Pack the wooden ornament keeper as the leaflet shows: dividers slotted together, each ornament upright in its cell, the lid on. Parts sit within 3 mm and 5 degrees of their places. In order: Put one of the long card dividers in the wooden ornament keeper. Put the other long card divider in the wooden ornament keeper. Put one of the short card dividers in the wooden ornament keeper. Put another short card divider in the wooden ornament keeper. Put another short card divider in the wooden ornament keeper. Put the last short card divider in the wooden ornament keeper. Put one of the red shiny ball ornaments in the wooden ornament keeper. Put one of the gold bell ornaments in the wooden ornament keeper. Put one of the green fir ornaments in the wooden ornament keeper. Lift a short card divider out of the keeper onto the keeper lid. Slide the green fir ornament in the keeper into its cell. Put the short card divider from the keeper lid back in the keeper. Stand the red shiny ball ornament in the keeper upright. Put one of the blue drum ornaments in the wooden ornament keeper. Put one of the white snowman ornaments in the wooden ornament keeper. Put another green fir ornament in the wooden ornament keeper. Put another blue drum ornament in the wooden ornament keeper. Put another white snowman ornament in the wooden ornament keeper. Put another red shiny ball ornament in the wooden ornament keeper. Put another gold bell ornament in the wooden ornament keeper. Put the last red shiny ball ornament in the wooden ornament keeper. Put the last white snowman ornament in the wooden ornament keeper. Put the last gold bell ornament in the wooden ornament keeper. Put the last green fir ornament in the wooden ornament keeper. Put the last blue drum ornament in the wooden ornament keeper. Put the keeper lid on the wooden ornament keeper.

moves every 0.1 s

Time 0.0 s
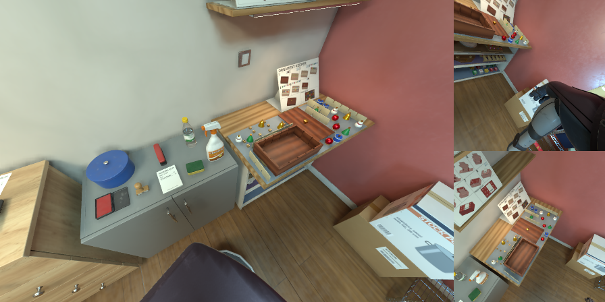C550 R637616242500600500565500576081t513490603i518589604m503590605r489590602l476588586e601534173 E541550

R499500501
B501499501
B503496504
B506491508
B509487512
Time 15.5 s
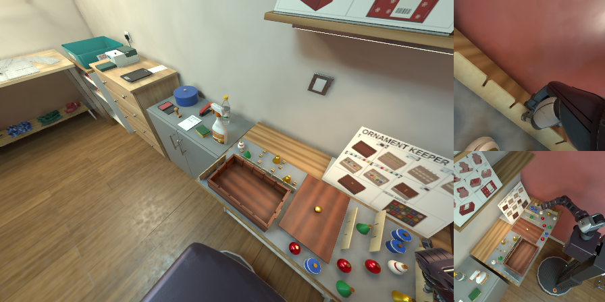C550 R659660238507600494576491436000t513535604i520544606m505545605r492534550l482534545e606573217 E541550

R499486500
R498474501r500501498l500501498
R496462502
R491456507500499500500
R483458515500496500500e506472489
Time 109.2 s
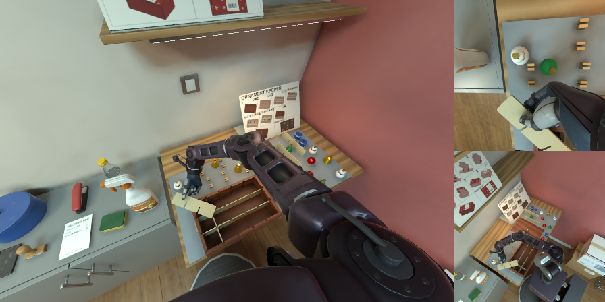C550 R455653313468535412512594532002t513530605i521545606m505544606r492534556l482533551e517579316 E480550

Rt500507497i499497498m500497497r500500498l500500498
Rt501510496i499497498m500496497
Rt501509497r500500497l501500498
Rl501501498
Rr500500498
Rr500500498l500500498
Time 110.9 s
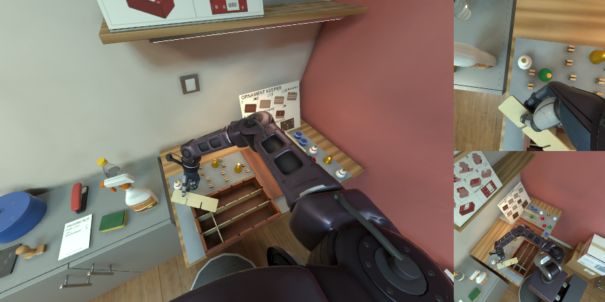C550 R456644314481556420500582557000t513532604i520544605m506543605r492535547l482535543e521566321 E480550

R503489499527482505500
R503489499527482505500e502472504
R503490498527482504500e507481503
R504490498527482504500e507489502
R504490498527482504500
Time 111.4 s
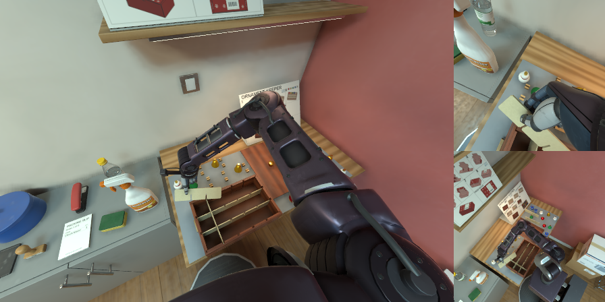C550 R459640315496587450472547584000t513532604i520544605m506543605r491535547l482535542e524554323 E480550

R503490499527482505500
R503492498527482505500
R504491498527482505500
R504491498526482505500e512510501
R503493498523484504500e510515500
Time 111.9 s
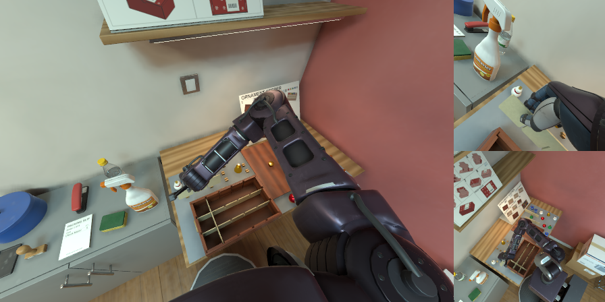C550 R461637316497600493443504582000t513532604i520544605m506543605r491535547l482535542e527553324 E480550

R503495498520488504500e508513500
R501497498512493502500
hold
hold
R499500499500500500500
hold
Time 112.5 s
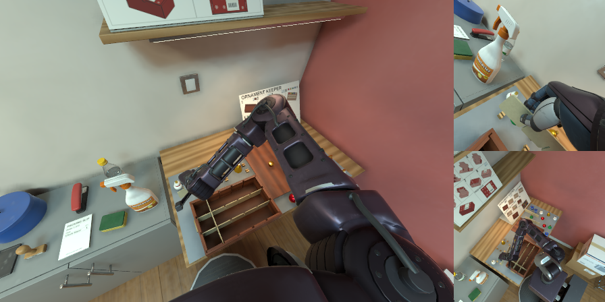C550 R462635316494600507436491576000t513532604i520544605m506543605r491535547l482535542e528556324 E480550

hold
Rt501518493i498492497m499492496r500501501l501499501
Rt503530484i496486493m498486492
Rt505536476i495482490m498482488l500500501
hold
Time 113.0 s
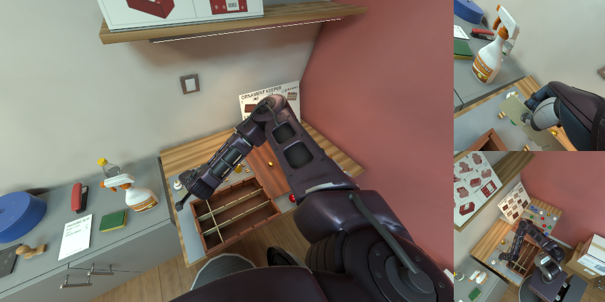C550 R462635316494600507436491576000t513534603i520544605m505543605r491536548l482535544e529556324 E480550

Ri495481490m498481488r500500499
Rl500500499
Rt505534477
hold
hold
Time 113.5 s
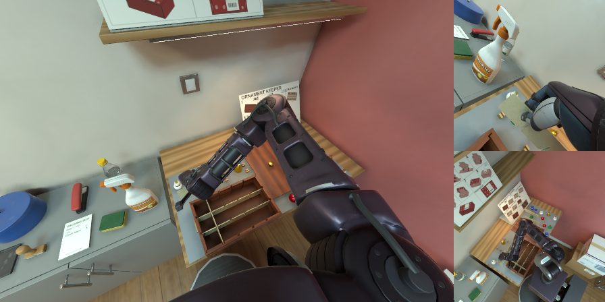C550 R462635316494600507436491576000t513535603i520544605m505543605r491536547l481535543e528556324 E480550

Re508508500
Re519525498
Re526537495
Re527543491
Re525544487
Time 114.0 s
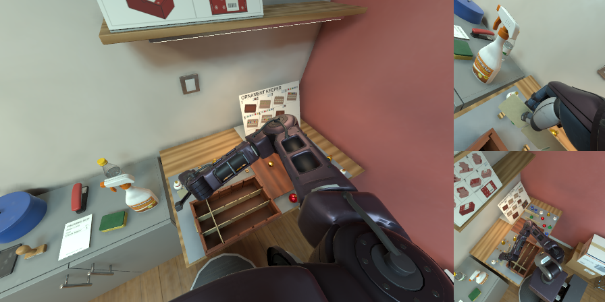C550 R462635316494600506436491576000t513535603i520544605m505543605r491536547l481535543e537569322 E480550

Re522544484
Re518543481
Rt505533478i495480489m498480487e515543478
Re512541475
Re509541472
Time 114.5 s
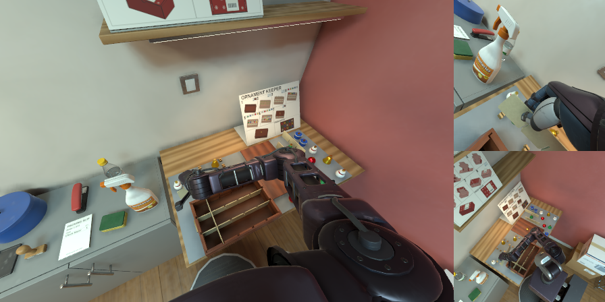C550 R462635316494600506436492576000t513535603i520544605m505543606r491536547l481535543e545590312 E480550

Re505539470
Re502538468
R501500497501498500500e503531470
R508500493501492501500e515515481
R516500488502485502500
